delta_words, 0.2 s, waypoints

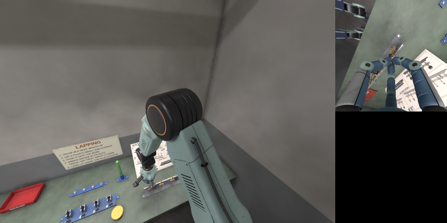R -100 678 365, 1 100 0, -43 0 90, 4, tips 0 -9 146, 10 5 146, -8 5 146. Base. Camera 800, 0 49 87, 100 0 0

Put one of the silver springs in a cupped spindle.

R left 8 down 4 near 4 tipaway 0 close 4t500506497i491494495m508497496
